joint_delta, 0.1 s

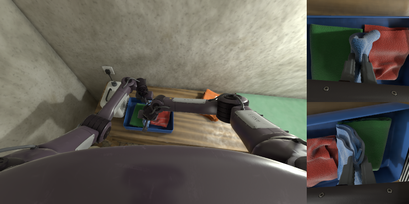R joints 53 15 -97 83 -44 -39 147, 420 56 119, 25 21 -95, 9 97 24, 10. L joints 33 1 -24 48 -56 -65 -115, 540 44 118, 1 -15 -99, -16 -98 14, 9. Torso joints 920. Base. Head 0 60. Camera 123 0 854, 50 0 -87, 0 -100 0

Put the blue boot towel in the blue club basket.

R499472485464518511500495 L502511483490520515485496 B500500500 E500500
